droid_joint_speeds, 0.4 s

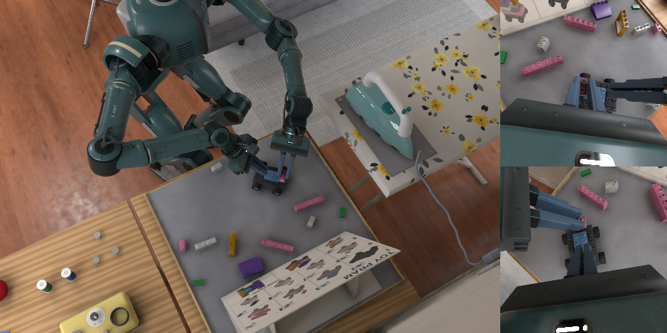R joints 112 65 -118 122 -120 49 54, 511 -238 87, 64 18 -75, 27 -96 0, 4. L joints 79 -10 -70 49 -97 58 -23, 571 -217 90, 19 -67 -72, -96 -27 0, 15. Torso joints 238. Base. Camera 779 -800 1391, -21 38 -90, 86 51 1

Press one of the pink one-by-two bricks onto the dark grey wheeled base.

[-0.12, 0.02, -0.02, 0.00, -0.14, -0.08, 0.06, 0.94, 0.00, 0.00, 0.00, 0.00, 0.00, 0.00, 0.00, 1.00, 0.000, 0.000, 0.000, 0.000]
